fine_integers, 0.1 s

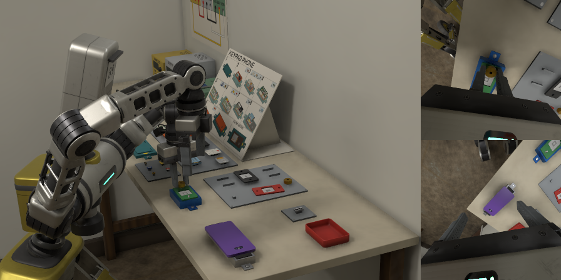R 386 -116 235, 0 0 -100, 0 100 0, 110. L 258 173 41, 0 0 -100, 73 68 0, 23. Base. Camera 812 -1578 873, -24 90 -36, 97 24 -5
38621,-11646,23498,15,31411,-6,11000,25751,17255,4116,12547,28801,-6,2325,0,0,0

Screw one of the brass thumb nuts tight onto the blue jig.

38607,-11681,23502,15,31411,7,11000,25750,17126,4126,19142,24911,-6,18,-15,-5,0
